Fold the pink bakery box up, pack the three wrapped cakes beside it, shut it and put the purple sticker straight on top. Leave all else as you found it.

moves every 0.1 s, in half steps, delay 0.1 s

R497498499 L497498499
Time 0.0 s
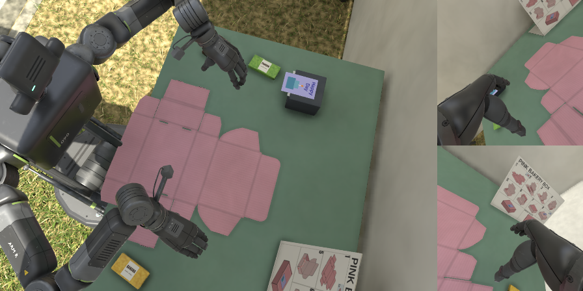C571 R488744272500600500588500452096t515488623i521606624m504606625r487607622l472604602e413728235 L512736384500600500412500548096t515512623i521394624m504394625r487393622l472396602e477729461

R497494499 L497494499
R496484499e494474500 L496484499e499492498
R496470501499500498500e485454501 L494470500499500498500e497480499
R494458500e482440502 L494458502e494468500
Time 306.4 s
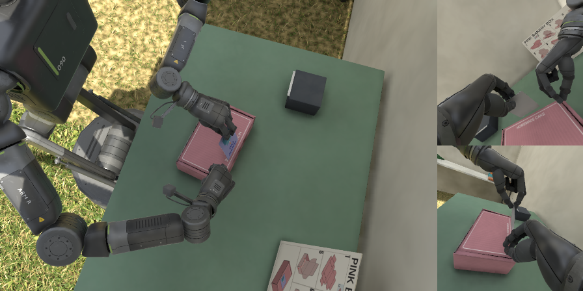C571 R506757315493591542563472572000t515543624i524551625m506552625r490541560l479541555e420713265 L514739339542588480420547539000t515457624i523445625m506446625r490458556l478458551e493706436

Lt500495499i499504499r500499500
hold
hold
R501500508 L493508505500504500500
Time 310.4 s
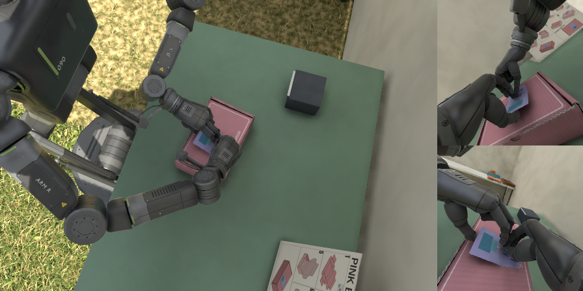C571 R513766340494591542564471571000t516543624i524551625m506550623r490543556l478542551e430719277 L501762346542588478422547541043t516483623i524425625m506425625r490460561l478460555e485719442

Lt500495501
Lt500489502r500500501
L496498503503500504500t500488502r500500501
L491498505505500507500t499495501
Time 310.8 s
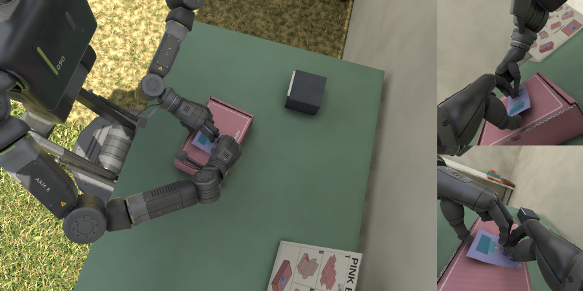C571 R513766340494591542564471571000t516544624i524551625m506550623r490543556l478542551e430719277 L500762346541588478422547541049t516488623i524424625m506424625r490460565l479461559e485719442

L489498506505500507500
L489498506503500508500
L489498506503500508500
L487498508505500509500
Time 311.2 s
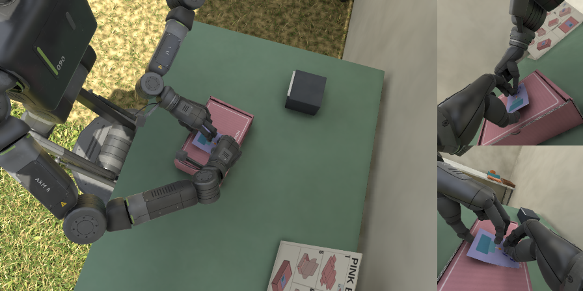C571 R513766340494591542564471571000t516544624i524551625m506550623r490543556l478542551e430719277 L498762347537591480420542542044t515483624i524424625m506424625r490460566l479461559e486718442

L489498508505500509500
L489498506503500508500
L489498506503500508500
L489498508505500509500
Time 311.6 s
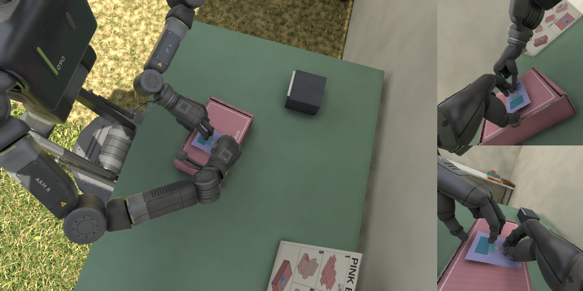C571 R513766340494591542564471571000t516544624i524551625m506550623r490543556l478542551e430719277 L495762349531594483417535544044t515483624i524424625m506424625r490460566l479461559e486718443

L489498508505500509500
L489498506503500508500
hold
hold
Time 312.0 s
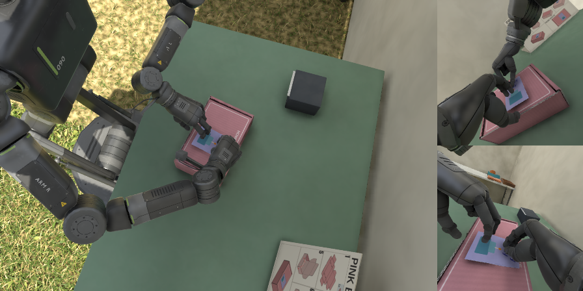C571 R513766340494591542564471571000t516544624i524551625m506550623r490543556l478542551e430719277 L492762350525596486415528545044t515483624i524424625m506424625r490460566l479461559e486718443

hold
hold
hold
L500500500
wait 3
L511478509505508503500
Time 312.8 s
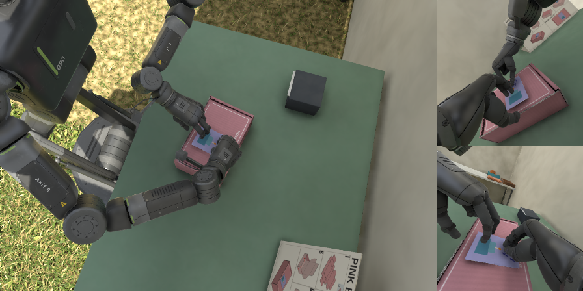C571 R513766340494591542564471571000t516544624i524551625m506550623r490543556l478542551e430719277 L492762350524596486415528545044t515483624i524424625m506424625r490460566l479461559e486718443

L525462517507516507500e527450531
L540470527510524511500
L547492534512530512500
L551500535512532514500
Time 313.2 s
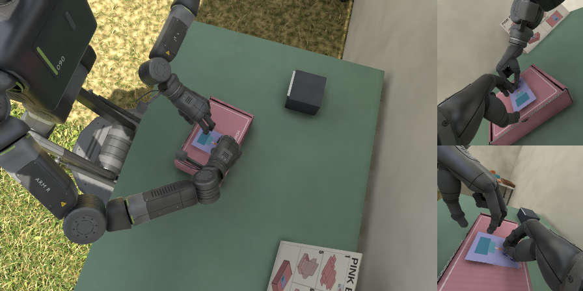C571 R513766340494591542564471571000t516544624i524551625m506550623r490543556l478542551e430719277 L497757354519598489419522555044t515483624i524424625m506424625r490460566l479461559e490709449

L551500535512532514500
L551500535512532514500
L549504535512532512500
L540522529510526511500e508460515
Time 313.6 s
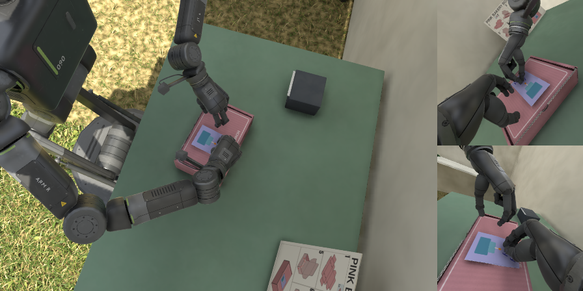C571 R513766340494591542564471571000t516543624i524551625m506550623r490543556l478542551e430719277 L507757362507600495433508574044t515483624i524424625m506424625r490460566l479461559e492697460

L529540518505520509500e506482499
L516540510
L505530503502504502500
R507508493 L498520500
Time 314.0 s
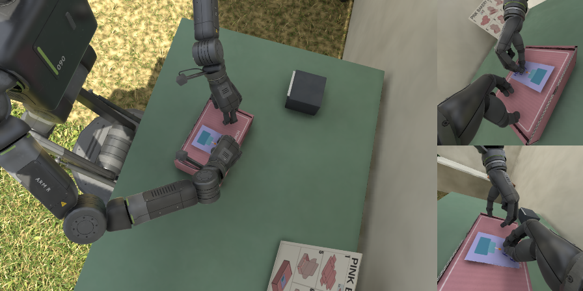C571 R513766340494591542564471571000t516543624i524551625m506550623r490543556l478542551e430719277 L514764366500600499445501583044t515483624i524424625m506424625r490460566l479461559e493692462

R517506490 L498514500
R518506487
Lm501499501
R490506501500500502500
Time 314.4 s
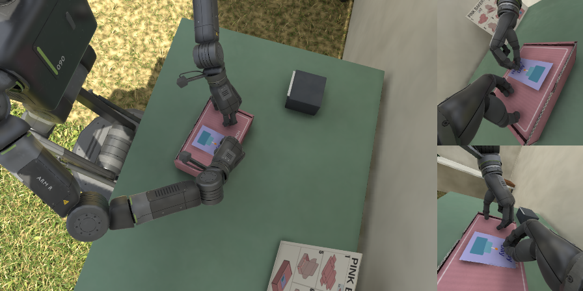C571 R515766339494591542564472571000t516543624i524551625m506550623r490543556l478542551e432719279 L514767366500600499445500584044t515483624i524424625m506425625r490460566l479461559e493694461

R469508510501500504500 Li499499501m501498501
R454508519503500508500e477504483
R448508521506500511500 Lm500497501
R448508521506498515500 Lm500497501
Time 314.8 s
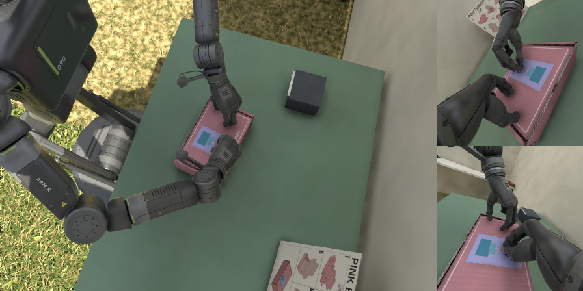C571 R511766341492590543565472571000t515543624i524551625m506550624r490543556l478542551e429719277 L514767366500600499445501584043t515483624i524425625m507425625r490460566l479461559e493694461

R449508523506498515500 Li500498500m500497501
R449510523506500515500 Li500497500
R452508521506500515500t500502499i499498499m500500501r500500501l501500501
R467508513r500499502l501499502 Lm500496501
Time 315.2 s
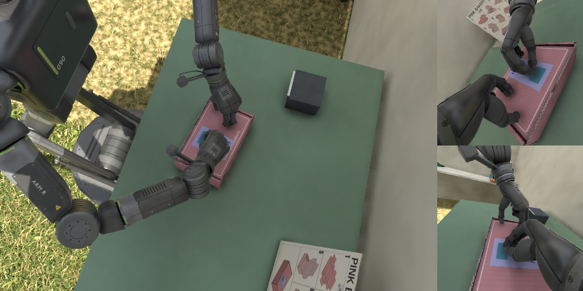C571 R501766346484587547567475570000t515543624i524551625m506550624r490543556l478542551e425721274 L514767366500600499445501584043t515483624i523425625m506425625r490460566l479461559e493694461

R484508504r500499503l501499503
Rr500499503
Rl500500502 Lm500496502
R494502497i500498500m500501501 L500498502502500500500t500503500i500494501m500493502
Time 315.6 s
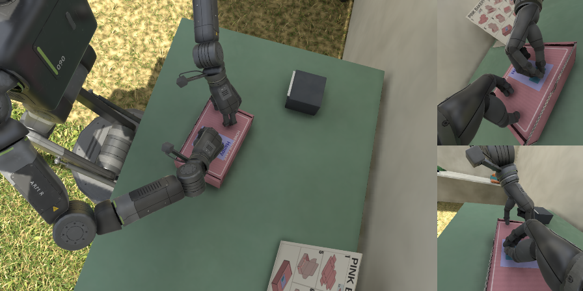C571 R498766348481585548568476569000t515542624i524551625m506551624r490541559l479541553e423721274 L514767366500600499445501584044t515483624i523424625m506424625r490460566l479461559e493694461

R488470486490502497500t500493501i501508501m501510502r500500502l500500502 L503462508502512500500t500508500i500487500m500486501
R481438468481504493500t499475502i502524502m501521502r500500503l501498503 L506422517500524500500t500512500i500486500m500480500
R469436436479504491500t500465501i502534501m500531501r500500504l500500503e466440434 L513402537500530500500i500492499m500490499
R455460409479504491500t500470499i500528499m499523500l500500502e446444433 L518410556500532500500i500498500m500499499
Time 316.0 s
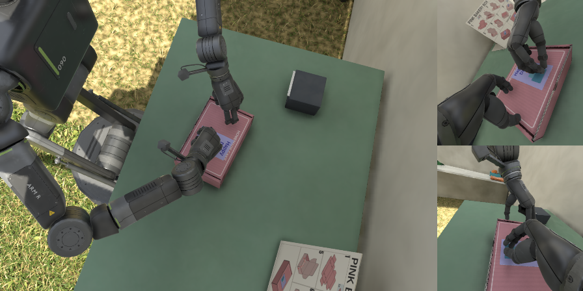C571 R496760344483589542568479570011t515535625i525560626m507561626r490541562l478540556e421717268 L515759368500600499453501588064t515490624i523412626m507411626r490460566l479461559e494687464

R449474396477504491500i498516498m499518499r500500502l500500502e433448439 L526428569500532502500m500504500
R451478394477504491500t500493499m500509499r500500502e428450448 L533446578500532502500i500501500m500503500
R453478394477504493500e427446454 L539468589500532500500
R453478396477502493500r500499501l501500501 L542488597500532500500
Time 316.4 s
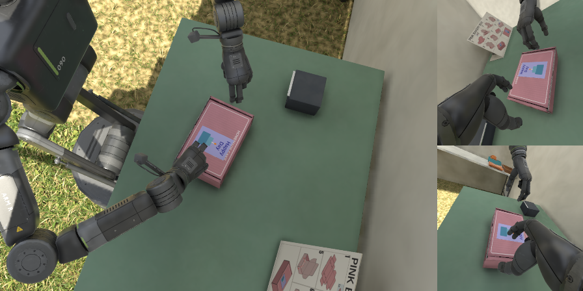C571 R486753323491596527570487570068t515505624i524589626m506588626r490541565l478540559e407705255 L521743382500600500474500597070t515496624i523410626m507410625r490460566l479461559e490675476

R453476398477502493500 L540502599500532502500
R451478396477504493500 L543508601500532500500
R451478394477504493500 L540518597500532500500
R454480401479504495500 L537526588500530500500
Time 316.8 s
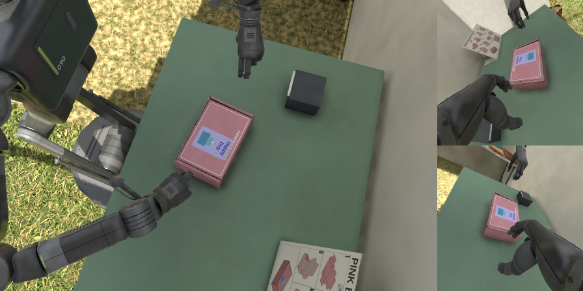C571 R477749299497599510571495570070t515504624i524589625m506589625r490540566l479539559e391693248 L530743403500600499497501600070t515496624i523411625m507410625r490460566l479461559e483677484

R471488439485502496500 L522520555500520500500e503506495
R491496479 Le502496498
L500500502502502498500
hold
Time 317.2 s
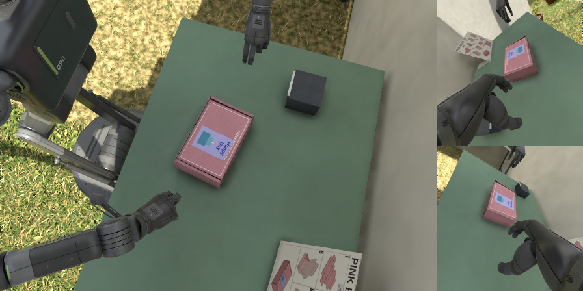C571 R471746285501600500572500569070t515504624i524589625m506589625r490540566l479539560e381685246 L535747415499600499511501599070t515496624i523411625m506410625r490460566l479461559e483679485

hold
hold
hold
hold
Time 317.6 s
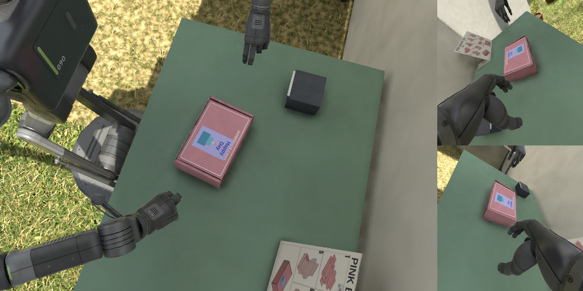C571 R471747285500600500572500569070t515504624i524589625m506589625r490540566l479539560e382685246 L535747415500600499512500599070t515496624i523411625m506410625r490460566l479461559e483679485

L498498500
hold
hold
hold
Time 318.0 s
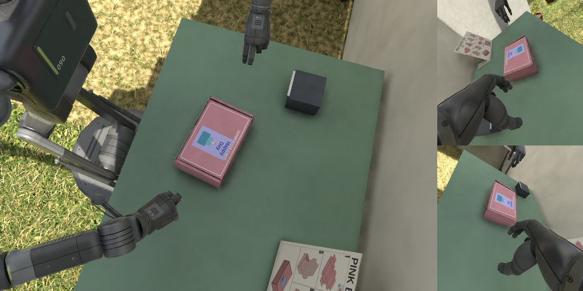C571 R471747285500600500572500569070t515504624i524589625m506589625r490540566l479539560e382685246 L535747415500600500512500599070t515496624i523411625m506410625r490460566l479461559e483679485

hold
hold
hold
hold
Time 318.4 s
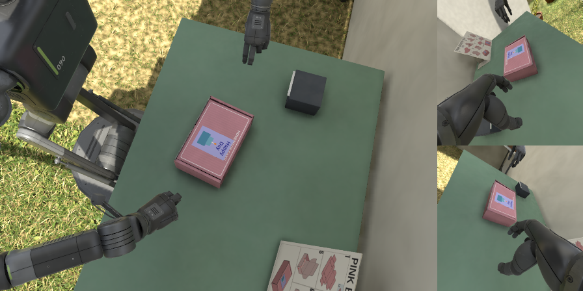C571 R471747285500600500572500569070t515504624i524589625m506589625r490540566l479539560e382685246 L535747415500600500512500599070t515496624i523411625m506410625r490460566l479461559e483679485

done
